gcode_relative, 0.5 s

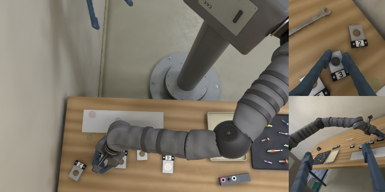R 361 -245 302, 28 96 -7, 87 -29 -39, 124. L 749 70 28, 56 3 -83, 5 -100 0, 26. Camera 599 152 1013, -17 -16 -97, -73 69 1

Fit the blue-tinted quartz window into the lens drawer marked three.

T2 G91 G1 X-3.0 Y-0.1 Z-0.3 A0.0 B0.0 C0.0 S23.1
